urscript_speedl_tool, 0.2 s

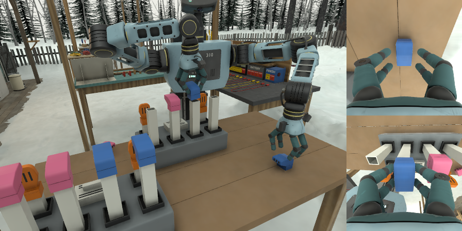R 63 217 762, 5 99 16, -92 11 -39, 34, tips 19 -24 130, 19 26 131, -19 25 131, -19 -25 131. L 389 429 626, 0 100 0, 40 0 -92, 52, tips 19 34 131, 19 -34 131, -19 -34 131, -19 34 131. Base. Camera 505, -2 40 92, 100 4 0

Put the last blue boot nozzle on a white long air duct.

speedl(in_tool([0.011, -0.006, 0.029, 0.00, 0.00, 0.00]), a=5) # right
rq_move(211) # right
set_thumb([0.000, 0.000, 0.000]) # right
set_index([0.000, 0.000, 0.000]) # right
set_middle([0.000, 0.000, 0.000]) # right
set_ring([0.000, 0.000, 0.000]) # right
speedl(in_tool([-0.001, 0.000, 0.086, 0.00, 0.00, 0.00]), a=5) # left
rq_move(135) # left
set_thumb([0.000, 0.000, 0.000]) # left
set_index([0.000, 0.000, 0.000]) # left
set_middle([0.000, 0.000, 0.000]) # left
set_ring([0.000, 0.000, 0.000]) # left
set_base([0.000, 0.000, 0.00])
